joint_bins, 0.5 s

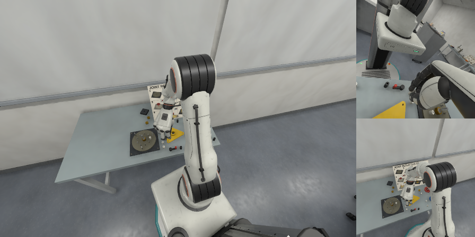R joints 12 24 114 -132 -94 51, 415 -20 111, -4 2 -100, -71 71 4, 1, tips 22 55 176, 34 76 178, 8 80 178, -14 60 80, -31 59 72. Torso joints 542. Camera 9 120 804, 56 -30 -77, -47 -88 0

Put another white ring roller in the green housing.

83 134 107 155 125 164 0 127 128 128 128 128 128 128 128 128 128 129 127 128 128 128 128
